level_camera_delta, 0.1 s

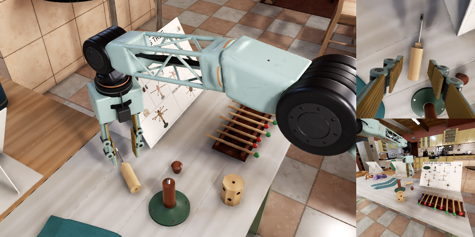R -155 741 669, 0 100 -1, 89 0 45, 56. Camera 856, 0 67 74, 100 0 0

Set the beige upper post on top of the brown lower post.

R500504500500500500500
